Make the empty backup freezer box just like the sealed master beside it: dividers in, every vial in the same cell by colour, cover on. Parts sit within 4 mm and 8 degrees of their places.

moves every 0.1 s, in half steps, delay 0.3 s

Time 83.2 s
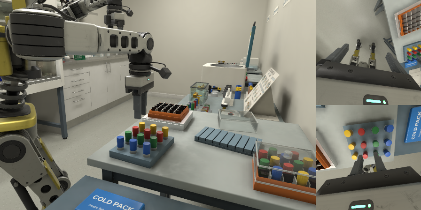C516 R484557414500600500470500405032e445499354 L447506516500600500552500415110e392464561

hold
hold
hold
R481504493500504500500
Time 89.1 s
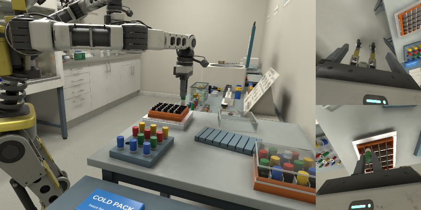C516 R526559481500600500466500406020e479501426 L448506517500600500552500415110e393464561

R500520500
R500510500
R500504500500500500512
hold
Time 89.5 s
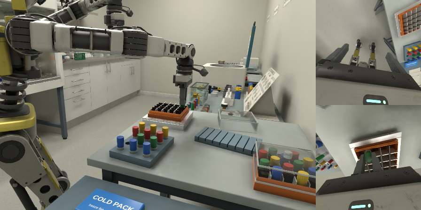C516 R526566481500600500466500406020e479504426 L448506517500600500552500415110e393464561

hold
hold
hold
hold
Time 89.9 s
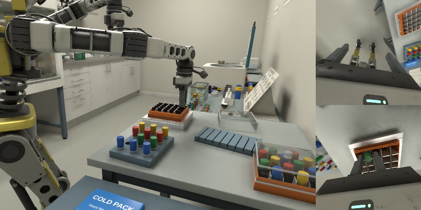C516 R526567481500600500466500406032e479504426 L448506517500600500552500415110e393464561

R499476499
R494452492e504470482
R472456462
R449474429
R436488408
R429498404
